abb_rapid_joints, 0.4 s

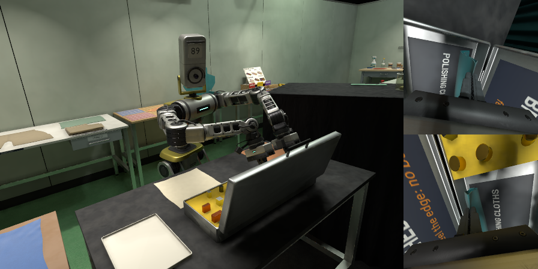R joints 89 40 -90 94 62 -80 -18, 573 -208 101, 46 -13 -88, -85 24 -48, 2. L joints 101 0 -113 58 92 -56 -43, 620 -43 102, 46 -14 -88, 85 -24 48, 2. Torso joints 357. Base. Camera 895 -1012 557, -59 74 -31, 79 61 -6
T_ROB_R: MoveAbsJ [88.9,40.3,-89.6,93.6,62.2,-80.1,-18.5], vmax, fine, tool0;
T_ROB_R: g_MoveTo 2.1;
T_ROB_L: MoveAbsJ [101.4,-0.3,-112.9,58.4,91.6,-55.5,-43.5], vmax, fine, tool0;
T_ROB_L: g_MoveTo 2.2;
Set_torso [357.0];
Set_base [0.0,0.0,0.0];

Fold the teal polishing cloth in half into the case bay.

T_ROB_R: MoveAbsJ [86.9,41.7,-90.1,98.3,60.9,-80.3,-14.9], vmax, fine, tool0;
T_ROB_R: g_MoveTo 0.0;
T_ROB_L: MoveAbsJ [101.3,2.1,-114.2,64.9,89.4,-55.0,-38.9], vmax, fine, tool0;
T_ROB_L: g_MoveTo 0.0;
